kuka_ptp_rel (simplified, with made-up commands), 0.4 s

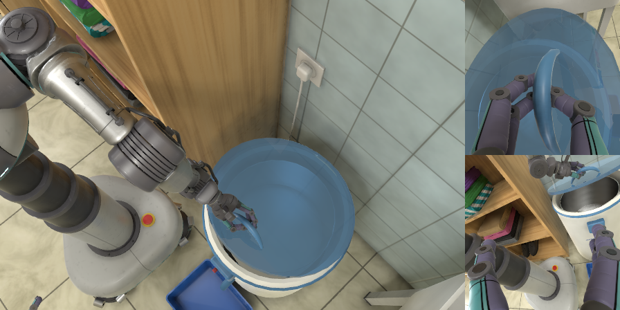R joints 96 39 37 88 16 -56 -20, 305 -83 895, -23 91 -35, 91 8 -40, 83, tips 0 -50 96, 8 49 97, -8 49 97. L joints 86 3 -11 94 4 57 80, 381 279 750, 75 21 -63, -1 -95 -32, 0, tips 0 2 94, 8 -6 97, -8 5 92. Torso joints 337. Camera 521 172 1643, -30 20 -93, 67 74 -6

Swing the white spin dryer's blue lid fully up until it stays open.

R: PTP_REL {A1 -0.57, A2 -0.10, A3 0.09, A4 -0.44, A5 0.02, A6 -0.11, A7 -0.33}
L: PTP_REL {A1 13.71, A2 8.57, A3 -5.45, A4 9.62, A5 -18.84, A6 -1.61, A7 10.05}
L: SET_index({index_x 0.0, index_y 0.2, index_z -1.0})
SET_torso({t1 2.6})
